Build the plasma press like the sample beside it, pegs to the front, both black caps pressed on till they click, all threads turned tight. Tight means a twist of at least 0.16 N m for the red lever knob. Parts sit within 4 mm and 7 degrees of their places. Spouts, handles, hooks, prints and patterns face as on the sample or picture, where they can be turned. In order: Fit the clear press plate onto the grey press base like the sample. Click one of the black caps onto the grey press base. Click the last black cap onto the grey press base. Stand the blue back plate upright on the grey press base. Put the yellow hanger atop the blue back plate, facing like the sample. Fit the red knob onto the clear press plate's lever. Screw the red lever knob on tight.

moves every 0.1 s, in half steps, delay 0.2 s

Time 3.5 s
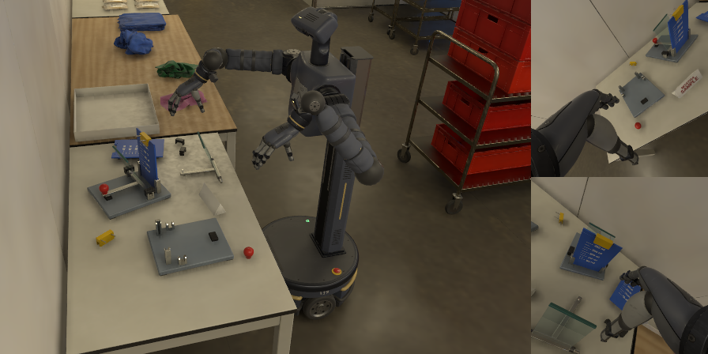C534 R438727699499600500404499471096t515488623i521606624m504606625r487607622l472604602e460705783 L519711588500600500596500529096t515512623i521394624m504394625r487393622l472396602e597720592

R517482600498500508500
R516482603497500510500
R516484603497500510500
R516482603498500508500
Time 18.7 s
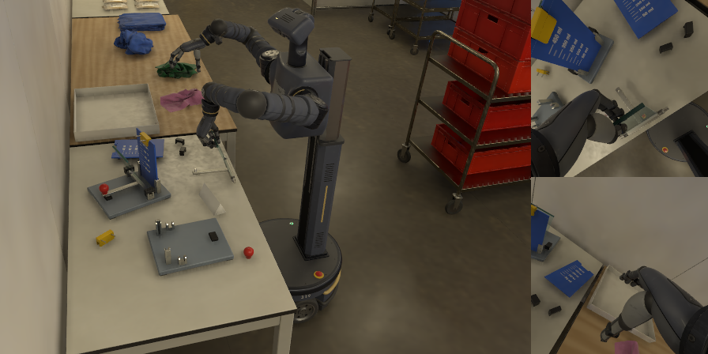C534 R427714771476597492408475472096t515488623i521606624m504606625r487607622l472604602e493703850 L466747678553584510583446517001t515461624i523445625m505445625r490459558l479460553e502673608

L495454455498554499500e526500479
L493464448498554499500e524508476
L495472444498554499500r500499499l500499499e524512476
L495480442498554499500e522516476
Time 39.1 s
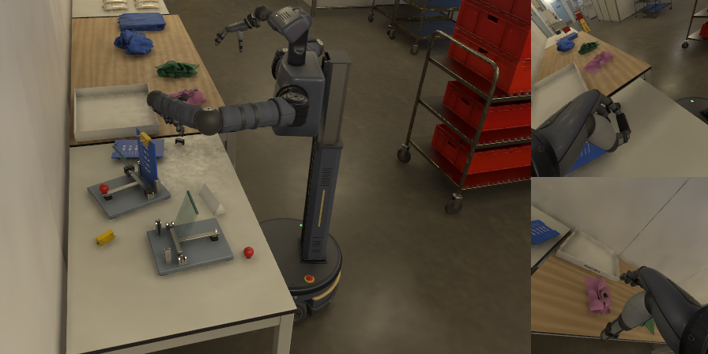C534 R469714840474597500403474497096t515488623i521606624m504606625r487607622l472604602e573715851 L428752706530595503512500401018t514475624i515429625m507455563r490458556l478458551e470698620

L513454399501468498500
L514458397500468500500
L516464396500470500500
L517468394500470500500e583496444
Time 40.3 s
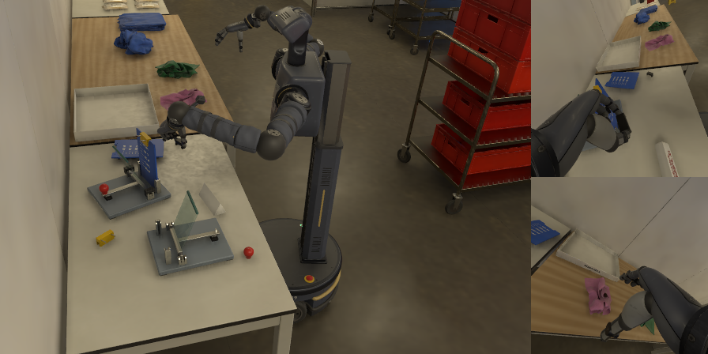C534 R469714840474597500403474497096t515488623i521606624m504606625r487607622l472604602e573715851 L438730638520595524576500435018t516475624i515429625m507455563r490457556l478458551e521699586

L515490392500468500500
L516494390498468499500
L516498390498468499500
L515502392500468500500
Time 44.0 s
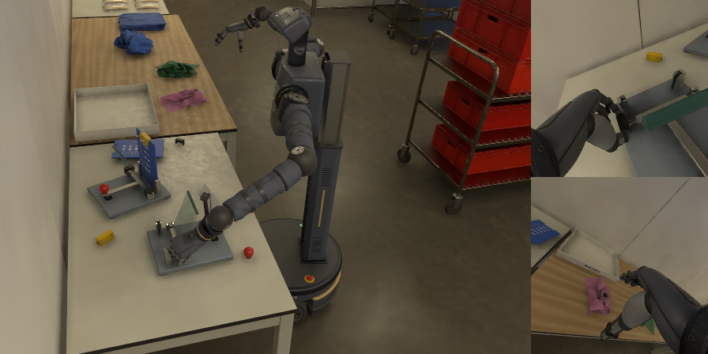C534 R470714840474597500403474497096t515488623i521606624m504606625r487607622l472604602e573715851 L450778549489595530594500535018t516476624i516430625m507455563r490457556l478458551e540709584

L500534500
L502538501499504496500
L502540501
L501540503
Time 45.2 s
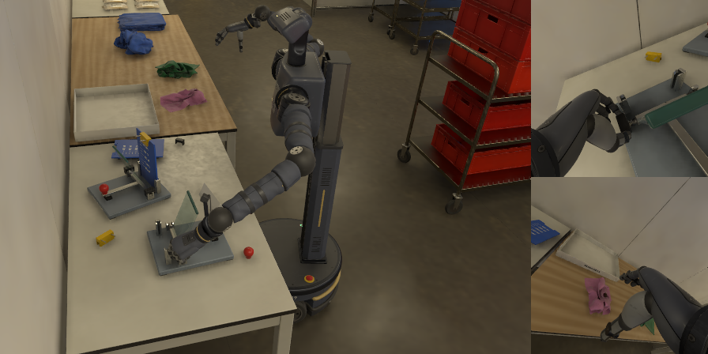C534 R469714840474597500403474497096t515488623i521606624m504606625r487607622l472604602e573715851 L449779548489595530594499535019t517477624i516431624m507455563r490457556l478458551e540709584

hold
L501498503
L501494503
L501494503
hold
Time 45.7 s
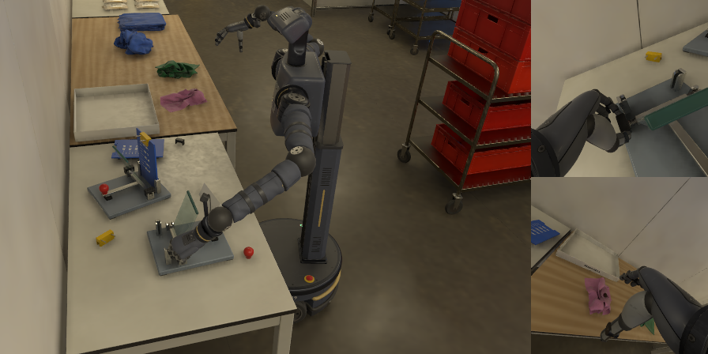C534 R469714840474597500403474497096t515488623i521606624m504606625r487607622l472604602e573715851 L449779549490595530594499535019t517477624i516431624m507455563r490457556l478458551e540709584

hold
L501496503500498500500t502479494i503520494
Lt500501500i500501500
L501498503t500501500i500499500
Lt500503500i500498500
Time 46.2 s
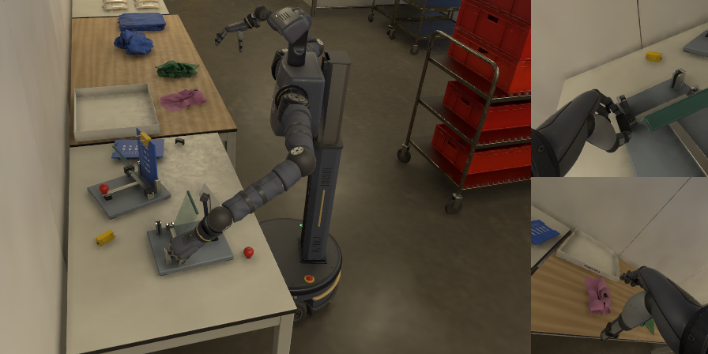C534 R469714840474597500403474497096t515488623i521606624m504606625r487607622l472604602e573715851 L450779549489595530593499536019t516477624i516430625m507455563r490457556l478458551e541709584

L502498501t500503500i500498500
L500494500t500507500i500495500m500501503r500501502l500501501
L501488498t500505500i500493500m500500506r500502506l501503503
L501478496t499503500i500496500m500500506r500501504l500501504
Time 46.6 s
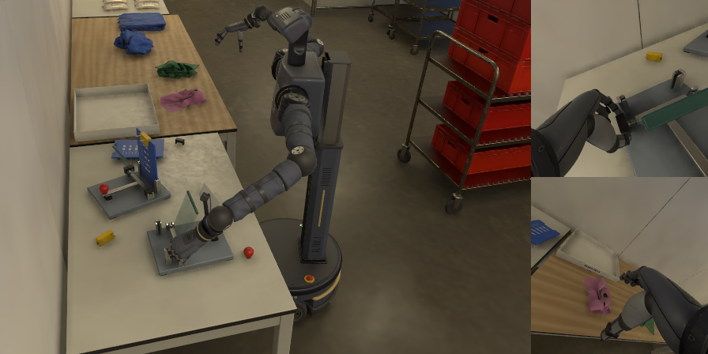C534 R469714840474597500403474497096t515488623i521606624m504606625r487607622l472604602e573715851 L450778549489595530593499536025t516481624i515426625m507455563r490457556l478458551e541709584

L504462495500502500500t499500500i500500501m500500506r500503504l501501503
L502448492m500501505r500502504l501501505
L503440490
L505440491i500501500m500500502l500500504
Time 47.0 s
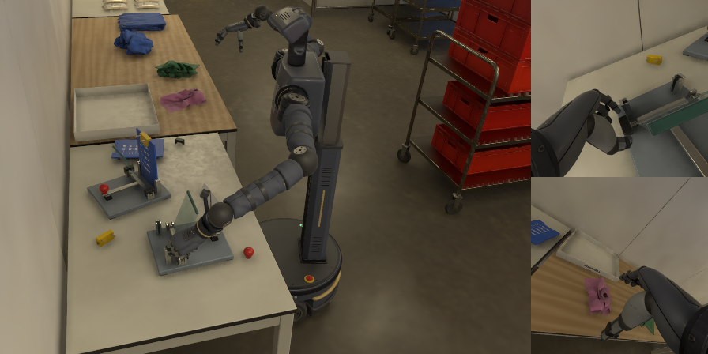C534 R469714840474597500403474497096t515488623i521606624m504606625r487607622l472604602e573715851 L450772548490595530594499535031t515485624i515422625m507456571r490460561l478460555e542709584

L504450493r500499501l500500502
L502462494r500499501
L501480496r500499501
Lr500499501
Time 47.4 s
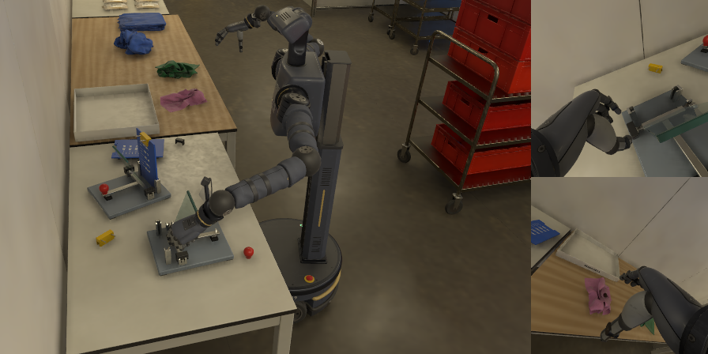C534 R469714840474597500403474497096t515488623i521606624m504606625r487607622l472604602e573715851 L451760546490595530594499535030t515484624i515423626m507456574r490460565l478461559e544709584

Lr500500501
hold
L500498500
hold
hold
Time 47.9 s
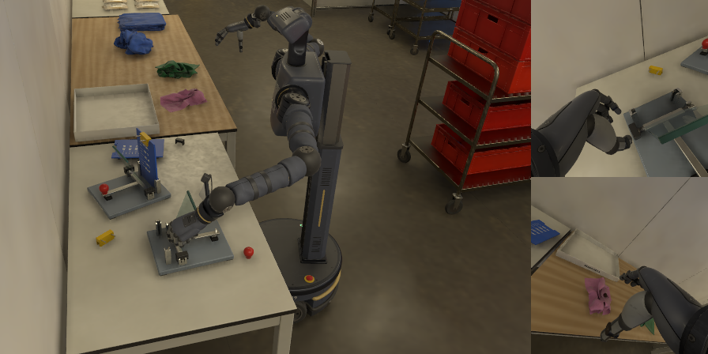C534 R469714840474597500403474497096t515488623i521606624m504606625r487607622l472604602e573715851 L451758546490595530594499535030t515484624i515423626m507456574r490460566l478461560e544709584

hold
B500500503
B500500510
B500500522
B500500533
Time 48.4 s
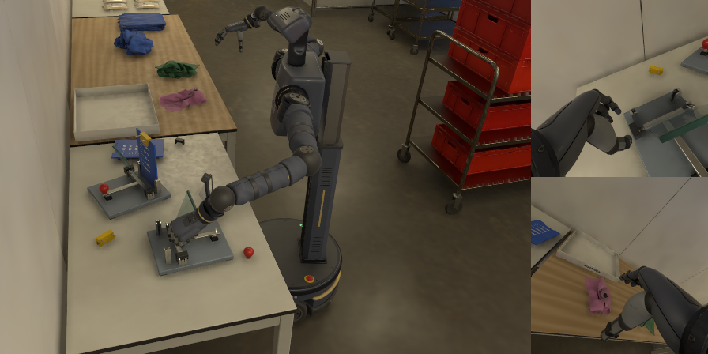C534 R468714839474597499403474496096t515488623i521606624m504606625r487607622l472604602e571715851 L453758545489595530593499536030t515484624i515423626m507456574r490460566l478461560e545708584

R499500497 L503502497 B500500544
L503502497500498500500 B500500552
R499500497 L503500499 B500500560
B500500567
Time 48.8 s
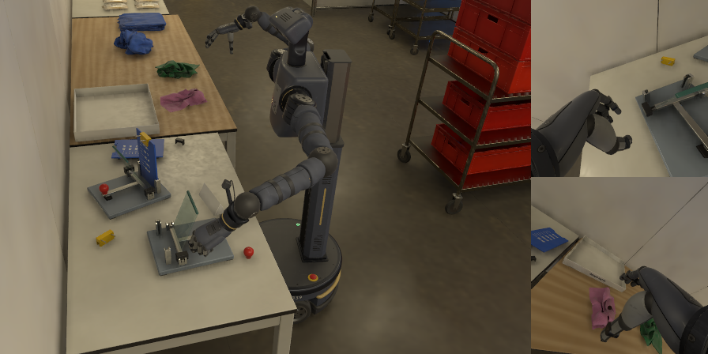C534 R454714828474597496405474484096t515488623i521606624m504606625r487607622l472604602e555715853 L476758533486595528588499548030t515484624i515423626m507456574r490460566l478461560e563709584

L502500501 B500500572
B500500576
B500500578
R500500500 B500500578
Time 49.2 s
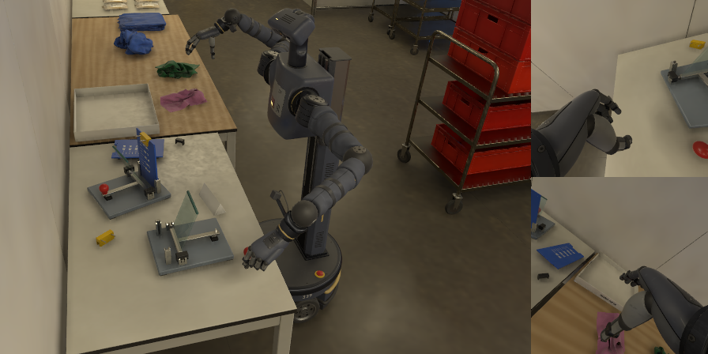C534 R434714804476597491410474464096t515488623i521606624m504606625r487607622l472604602e527714850 L519758521480595524575499566030t515484624i515423626m507456574r490460566l478461560e593709589

B500500576
B500500573
B500500569
B500500563
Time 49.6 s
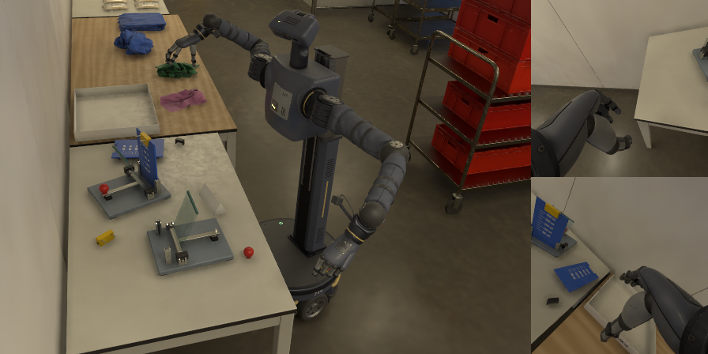C534 R418714774479597485421474444096t515488623i521606624m504606625r487607622l472604602e498714841 L567758519475595519558499582030t515484624i515423626m507456574r490460566l478461560e623709602

B500500555
B500500546
R499500502 L498498499 B500500537
B500500526
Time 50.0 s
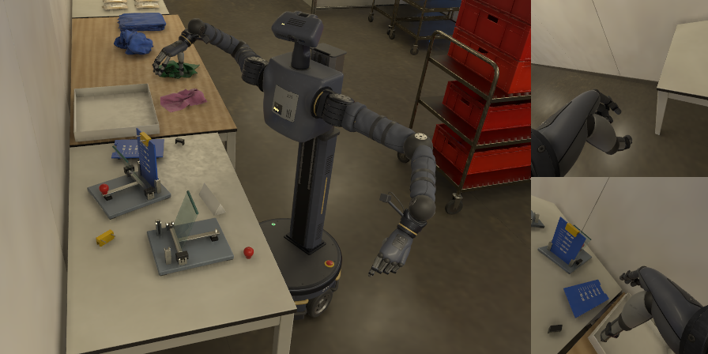C534 R412714750482597482432474431096t515488623i521606624m504606625r487607622l472604602e479714829 L602758524472595515543499590030t515484624i515423626m507456574r490460566l478461560e642709616

R499500502 L496500499 B500500515
R501500504 L494500500
hold
hold
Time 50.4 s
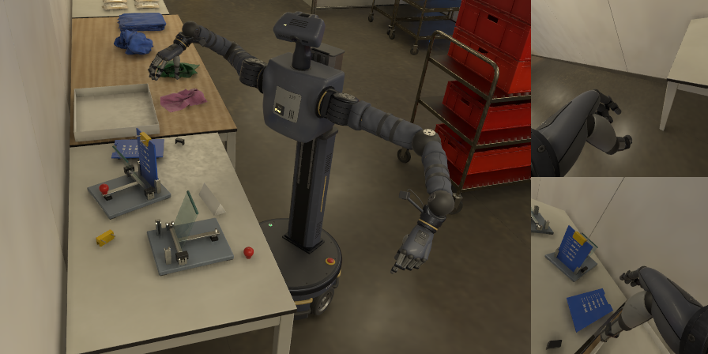C534 R411714742483597481436474428096t515488623i521606624m504606625r487607622l472604602e473715825 L612758527471595513538499592030t515484624i515423626m507456574r490460566l478461560e648709620

hold
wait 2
Ri499500500m500487500r500495501
Ri496500500m500461491r500472499l501485506
Ri495500500m501444468r501441477l505454502
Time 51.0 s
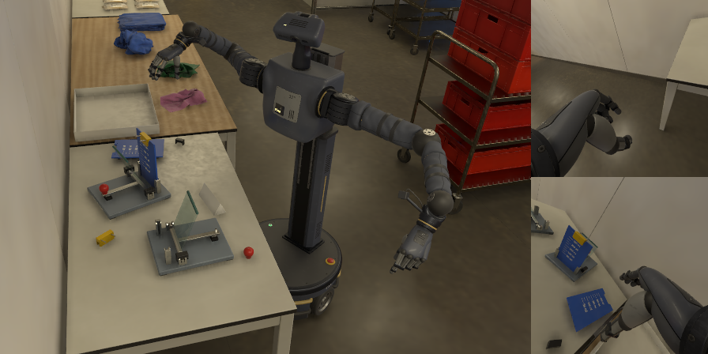C534 R411714743483597481436474428096t515488623i521606624m504606625r487607622l472604602e474715825 L611758527471595513538499592030t515484624i515423626m507456574r490460566l478461560e648709620

Ri496500500m502456454r502443452l507438477
Rm502480462r504470449l505456453
Rl502485461
Rr500500490l501500480
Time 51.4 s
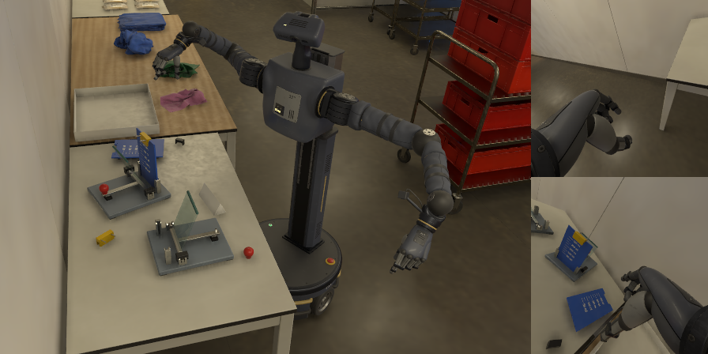C534 R411714743483597481436474428072t515488623i516605624m505545586r490541585l477544592e474715825 L611758527471595513538499592030t515484624i515423626m507456574r490460566l478461560e648709620

Rm500500498r500500498
R502506501500498500500t500506501i500489501r500500499l501500497
R504522501501492498500t500512501i500483501
R506540502499482496500t500513501i500485501
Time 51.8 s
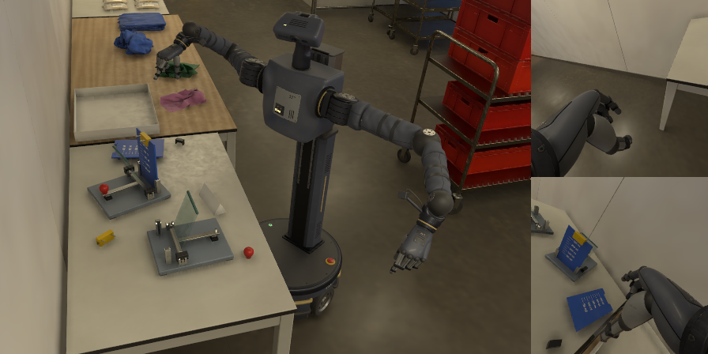C534 R411714743483597481436474428071t515488623i516605624m506544575r490540567l479539561e474715825 L611758527471595513538499592030t515484624i515423626m507456574r490460566l478461560e648709620

R506552502500464494500t500513500i500487500
R506558502501450490500t500513500i500489500
R504560501502440488500t500512500i500495500e474516490
R504562499504436487500t500502500i500498500e459508485
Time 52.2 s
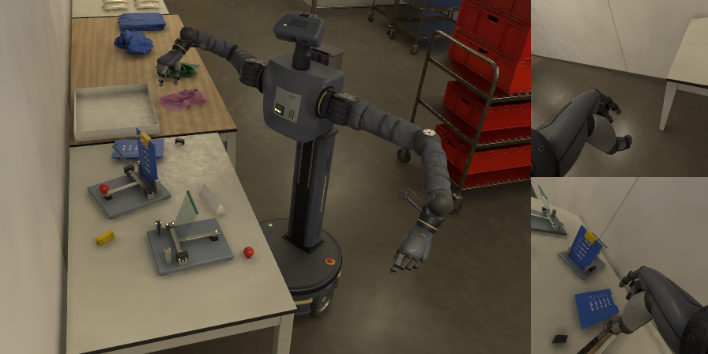C534 R412723743490597479450477416044t515505624i516583625m506544574r490540566l479539560e476718826 L611758527471595513538499592030t515484624i515423626m507456574r490460566l478461560e648709620

R506564500508434488500t501512499i501486498m500500498r500500498l500500499e451498482
R507564498507434490500t500503500i500498500m500499500r499500500l500499500e446490479
R507562498509434490500t499500500i499500500m500500501r500500501l500500501e438486472
R507564498511436493500t499498500i499506501m500500501r500500501l500500501
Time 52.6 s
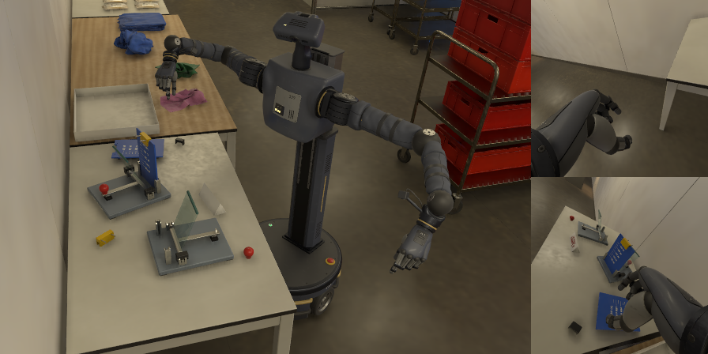C534 R414735743508598481487482402031t515513624i516576625m506544574r490540566l479539559e468718823 L611758527471595513538499592030t515484624i515423626m507456574r490460566l478461560e648709620

R509564497511436493500
R509564497513434493500t500501500
R509562497514434496500
R509562497513436498500
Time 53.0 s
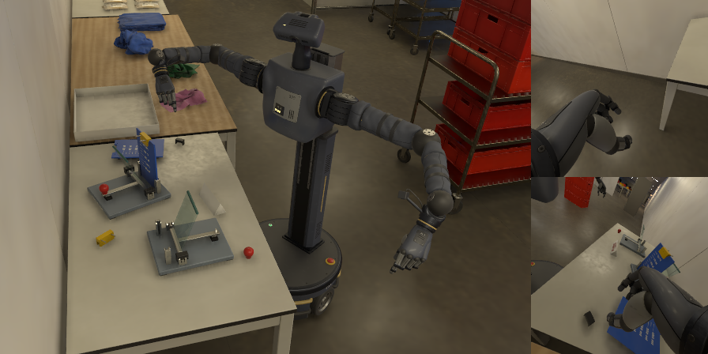C534 R417751743521598498540489409030t515515624i515578625m506544574r490540566l479539560e451713814 L611758527471595513538499592030t515484624i515423626m507456574r490460566l478461560e648709620

R512564495513436500500
R512562495513438500500
R509558497512442502500
R507552498510452503500
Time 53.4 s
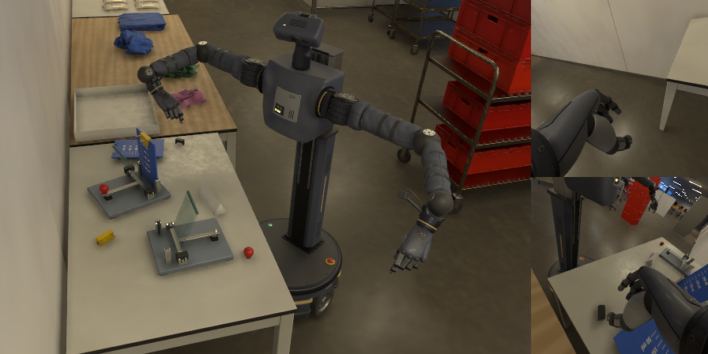C534 R419765743519597518578496438030t515516624i515578626m506544574r490540566l478539560e438708802 L611758527471595513538499592030t515484624i515423626m507456574r490460566l478461560e648709620

R506546500506468502500
R504534499504482501500
R502516501
hold
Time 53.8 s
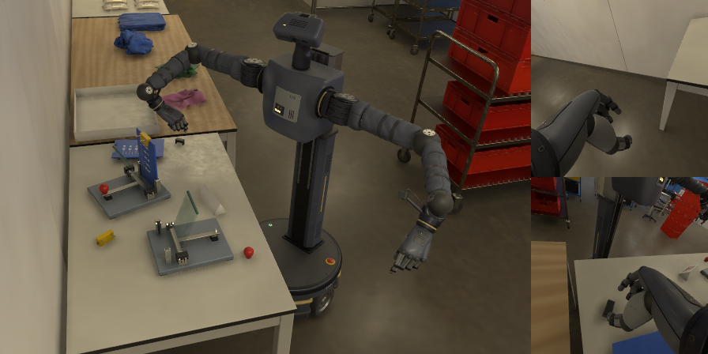C534 R420776743511595529594499465030t515516624i515578626m506544574r490540566l478539560e432708795 L611758527471595513538499592030t515484624i515423626m507456574r490460566l478461560e648709620

hold
hold
R500500500
hold
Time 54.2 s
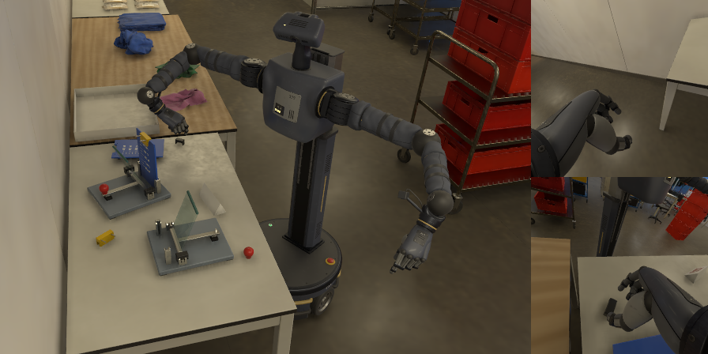C534 R420777743510595529594500467030t515516624i515578626m506544574r490540566l478539560e432708795 L611758527471595513538499592030t515484624i515423626m507456574r490460566l478461560e648709620

hold
R497522501500498500500
R497544501t500504500i500496500
R497550501500498500500t500505500i500495500
R498540499t500505500i500495500
R500526500t500504500i500494500
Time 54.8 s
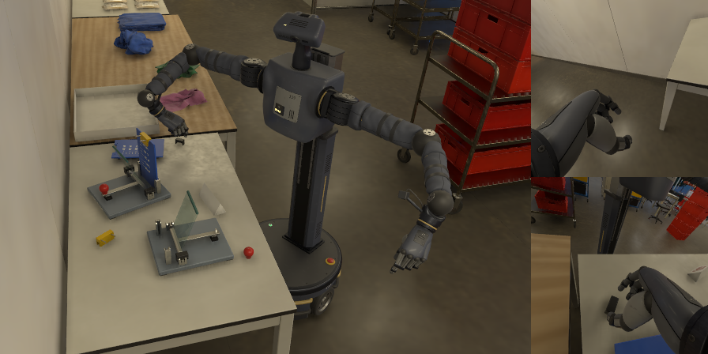C534 R420783744510595529595500467027t515518624i515576626m506544574r490540566l478539560e430708792 L611758527471595513538499592030t515484624i515423626m507456574r490460566l478461560e648709620

R502514501t500504500i500495500
R500506500t500500499i500499500
Rt501515497i502485496m500500498r500500498l500500498
Rt503530491i504471490m500500497r500500497l501500497
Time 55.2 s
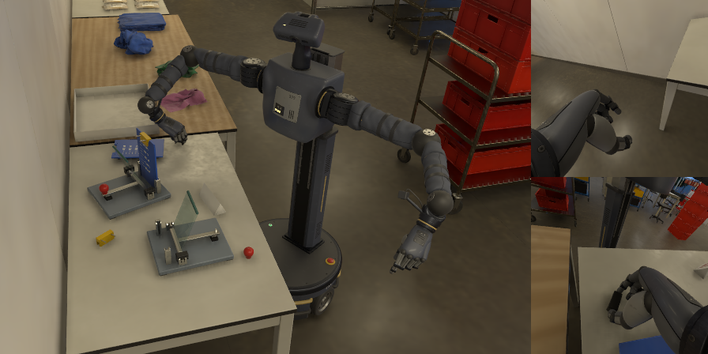C534 R420788744510595530595500468021t515521624i515571626m506544574r490540566l478539560e430709791 L611758527471595513538499592030t515484624i515423626m507456574r490460566l478461560e648709620

Rt504539485i506462483m500500497r500500497
Rm500500497r500500497l501501497
Rt504539484i506462482m500500497r500500497
R500502500m500500497r500500497l501500498
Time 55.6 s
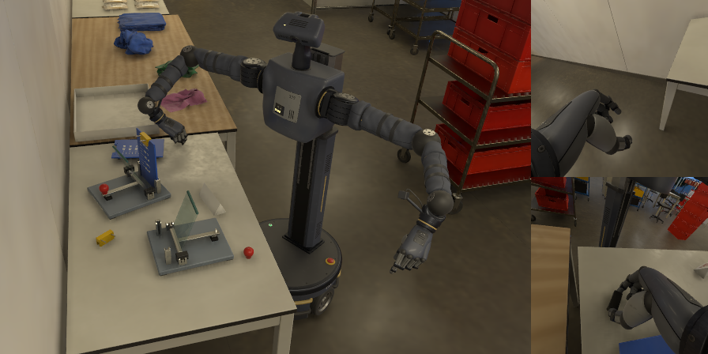C534 R420788744510595529595500468018t515523624i515570625m506544571r490540563l479539557e430709791 L611758527471595513538499592030t515484624i515423626m507456574r490460566l478461560e648709620

Rm500500497r500500497l500500498
R500500500
R499490502m500500497r500501497l500500498
R500474500
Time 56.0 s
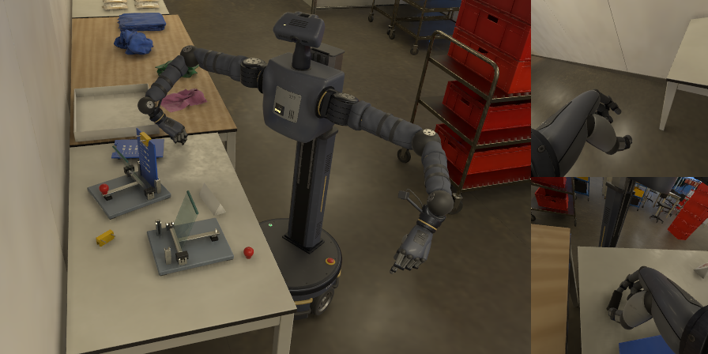C534 R420788743510595529595500468018t516524624i516570625m506544567r490540559l479540554e430709791 L611758527471595513538499592030t515484624i515423626m507456574r490460566l478461560e648709620

R501450498500502500500m500500497l500501498
R501430496500504500500
R501412490500512500500m500501498r500501499
R501402484500520500500
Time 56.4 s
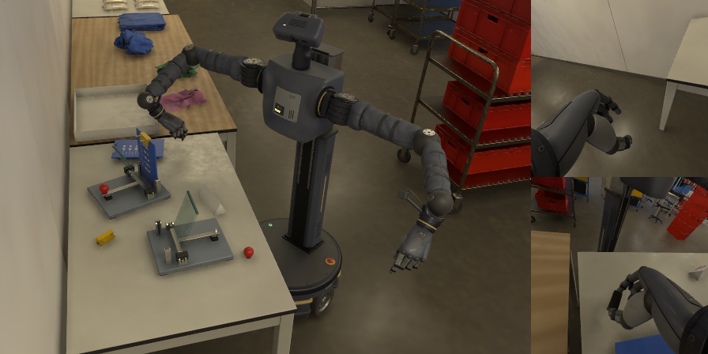C534 R420778743510595529594500466018t515524624i516570625m506544564r490541557l478541552e432708794 L611758527471595513538499592030t515484624i515423626m507456574r490460566l478461560e648709620

R500400475500528500500r499501499l500501499
R501402463501536498500
R503408451501540498500
R503416442501540498500
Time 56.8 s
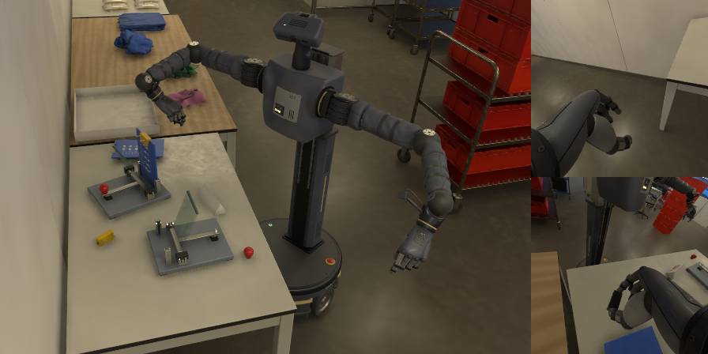C534 R420757737516595526585500448018t515524624i516570625m506545562r490542556l478542551e434707798 L611758527471595513538499592030t515484624i515423626m507456574r490460566l478461560e648709620

R505424430500540500500
R506432422500540500500
R508444414500540500500e483478474 Le502500501
R508454408500540500500
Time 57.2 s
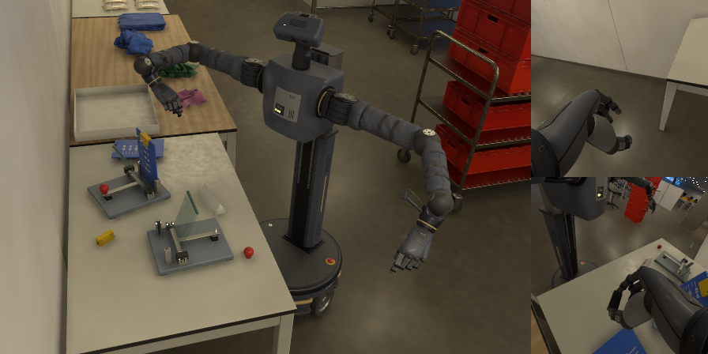C534 R422740722523595520566500425018t515524624i516570625m506545562r490542556l478542551e432705795 L611758527471595513538499592030t515484624i515423626m507456574r490460566l478461560e648709620

R507462404500540500500
R508472402500540500500
R508478400498542499500
R509484398498542499500e484474459
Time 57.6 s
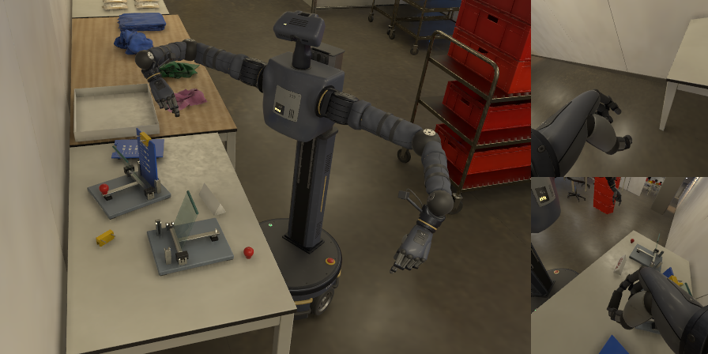C534 R424731701528595513541501409018t515524624i516570625m506545562r490542556l478542551e427700787 L611758527471595513538499592030t515484624i515423626m507456574r490460566l478461560e648709620

R509490398500540500500 Le502502501
R507494397499540502500
R508500396497540501500
R510504396497542501500
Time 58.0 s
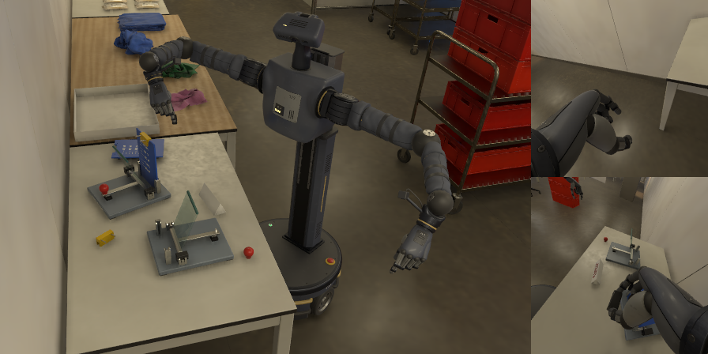C534 R426728678531595504511501401018t515524624i516570625m506545562r490542556l478542551e423694776 L611758527471595513538499592030t515484624i515423626m507456574r490460566l478461560e648709620

R509508398499542502500
R509510398500540500500
R510512396500540500500
R508516396499542502500
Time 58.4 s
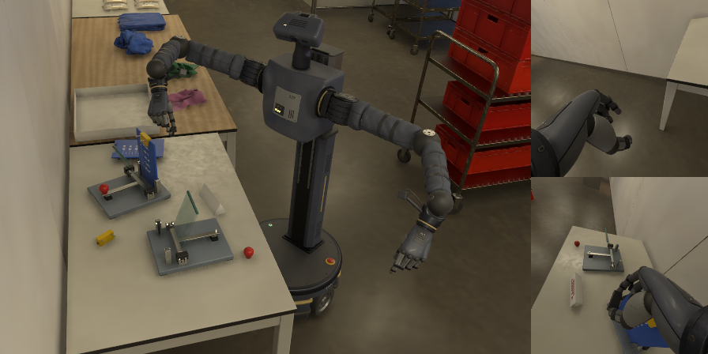C534 R428729656531595494481500402018t515524624i516570625m506545562r490542556l478542551e420688762 L611758527471595513538499592030t515484624i515423626m507456574r490460566l478461560e648709620

R509520398499542502500e507458410
R509524398499542502500
R508528400499540502500
R508536400499540502500
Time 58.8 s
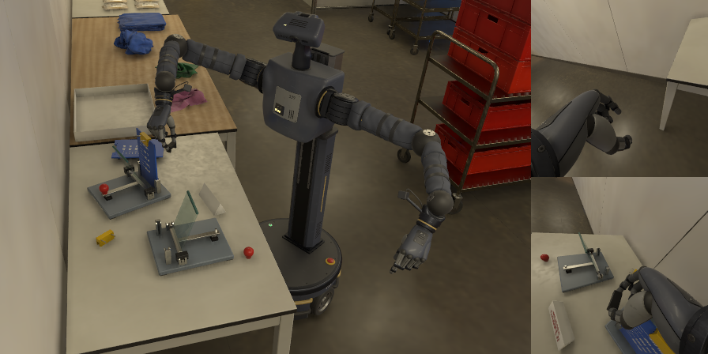C534 R430732633528595486452501412018t515524624i516570625m506545562r490542556l478542551e422680742 L611758527471595513538499592030t515484624i515423626m507456574r490460566l478461560e648709620

R507544404499542502500
R509550406499542502500e539496389
R509560413499542502500e544510388
R506568420499540502500e546524393
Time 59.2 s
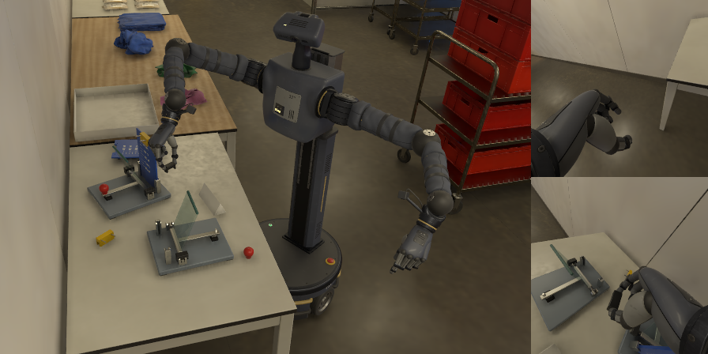C534 R432741611522595478428501430018t515524624i516570625m506545562r490542556l478542551e428678718 L611758527471595513538499592030t515484624i515423626m507456574r490460566l478461560e648709620

R505582430499538502500e543546403
R505590443499536502500e534572418
R504592461501530503500e522586442
R500586479501522503500e514582462
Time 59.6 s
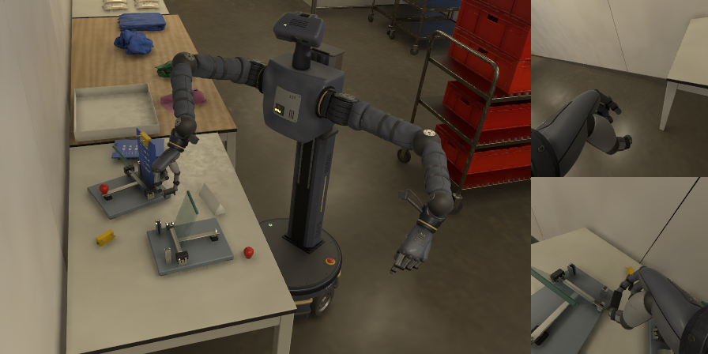C534 R433757595515595472412500453018t515524624i516570625m506545562r490542556l478542551e437687697 L611759527471595513538499592030t515484624i515423626m507456574r490460566l478461560e648709620

R499568491500514500500e511552478
R499546496
R501524498
R500508500499500502500
